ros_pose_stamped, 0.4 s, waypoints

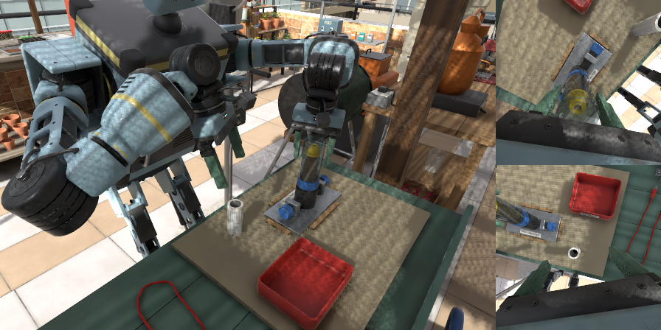R 430 -120 212, 30 14 -94, 43 -90 1, 110. L 496 100 170, 0 0 -100, -94 -35 0, 64. Base. Camera 806 -527 566, -53 65 -53, 76 65 4
right_pose: {position: {x: 0.4298, y: -0.1205, z: 0.2117}, orientation: {x: -0.961, y: -0.218, z: -0.164, w: 0.034}}
right_gripper: {position: 0.1100}
left_pose: {position: {x: 0.4958, y: 0.0995, z: 0.1703}, orientation: {x: -0.820, y: 0.572, z: 0.001, w: 0.001}}
left_gripper: {position: 0.0644}
base: {forward: 0.0000, left: 0.0000, turn_left: 0.000}

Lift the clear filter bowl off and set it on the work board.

right_pose: {position: {x: 0.4298, y: -0.1206, z: 0.2116}, orientation: {x: -0.961, y: -0.219, z: -0.164, w: 0.034}}
left_pose: {position: {x: 0.4960, y: 0.0995, z: 0.1706}, orientation: {x: -0.523, y: 0.853, z: 0.000, w: 0.002}}
